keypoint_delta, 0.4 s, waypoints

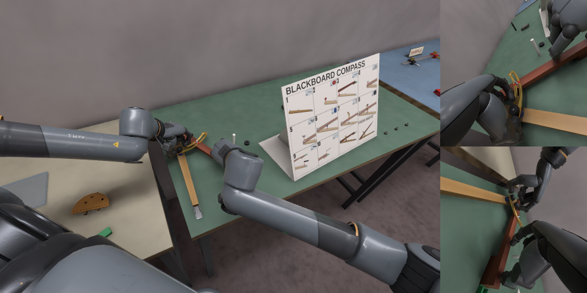R 33 521 401, 34 84 42, -70 -8 71, 35, tips 17 11 123, 27 82 125, 6 44 75, -13 40 67. L -140 536 459, 0 100 0, -51 0 -86, 16, tips 18 -24 108, 26 -69 109, 6 -44 74, -13 -40 66. Base. Head 25 49. Camera 571, 0 75 66, 100 0 0

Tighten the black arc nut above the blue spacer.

R503511502497502500504502495t508501501i500500500m500500500r500500500 L496499500522499501481499502t500500500i500500500m500500500r500500500 B500500500
